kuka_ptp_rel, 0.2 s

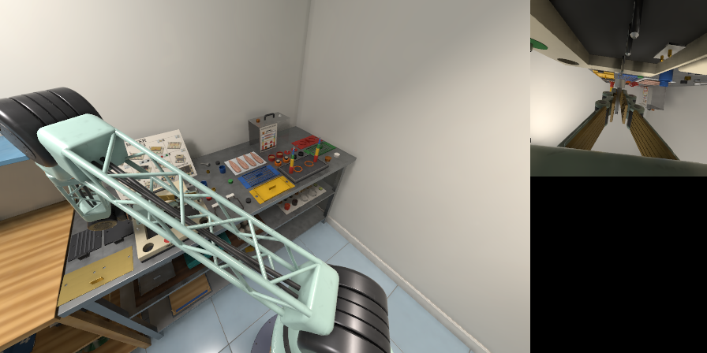R joints -31 62 92 -56 90 -21, 745 102 110, -1 -97 -24, 100 -1 0, 10. Torso joints 154. Base. Camera 50 161 743, 63 -44 -64, -57 -82 0

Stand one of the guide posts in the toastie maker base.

PTP_REL {A1 -0.12, A2 0.36, A3 -0.49, A4 0.08, A5 0.28, A6 -0.22}
GRIP(0.4)
